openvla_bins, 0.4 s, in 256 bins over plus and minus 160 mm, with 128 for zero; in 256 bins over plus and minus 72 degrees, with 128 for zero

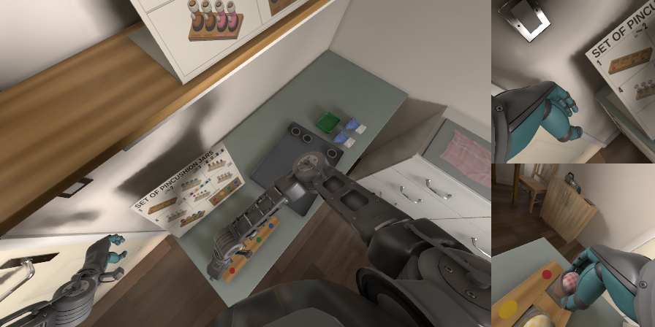R -96 419 683, 0 36 93, -49 81 -31, 52, tips 15 12 124, 24 79 125, 7 79 125, -10 40 66. L -450 305 593, -2 37 93, 58 76 -29, 29, tips 15 -25 124, 24 -69 125, 6 -69 126, -10 -40 66. Base. Head -19 69. Camera 872, 0 -36 -93

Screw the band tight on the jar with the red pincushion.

128 128 129 128 150 187 94 128 134 127 127 124 127 127 124 127 128 128 124 128 128 128 128 128 128 78 128 128 128 128 128 128 128 128 128 128 128 128 128 128 128 128 128
